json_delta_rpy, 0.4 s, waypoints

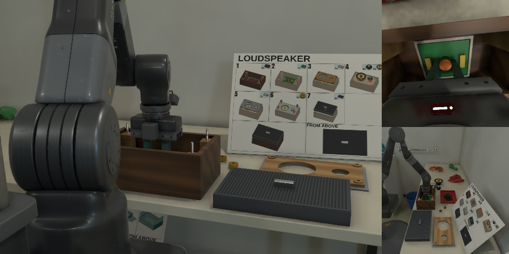R 466 54 35, 0 0 -100, -1 -100 0, 30. Base. Camera -392 -328 381, 91 32 -26, 32 -95 -1

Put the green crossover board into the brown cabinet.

{"arm": {"position": {"x": -0.3, "y": 0.1, "z": -1.3}, "rotation": {"roll": 0.2, "pitch": -0.2, "yaw": -0.1}, "grip": 0.40}, "base": {"forward": 0.6, "left": -0.3, "turn_left": 0.1}}
